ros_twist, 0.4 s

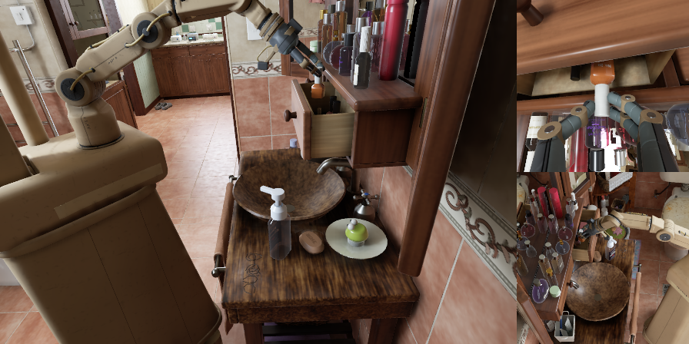R 443 -425 413, 39 -61 -69, 84 54 -1, 11, tips 0 -14 122, 10 11 124, -10 10 123. Camera -150 -852 564, 58 64 -49, 71 -70 -7

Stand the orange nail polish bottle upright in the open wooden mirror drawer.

twist: {linear: {x: 0.001, y: 0.000, z: -0.081}, angular: {x: 0.10, y: 0.12, z: 0.03}}
gripper: {position: 0.000}
thumb: {thumb_x: 0.000, thumb_y: 0.000, thumb_z: 0.000}
index: {index_x: 0.000, index_y: 0.000, index_z: 0.000}
middle: {middle_x: 0.000, middle_y: 0.000, middle_z: 0.000}
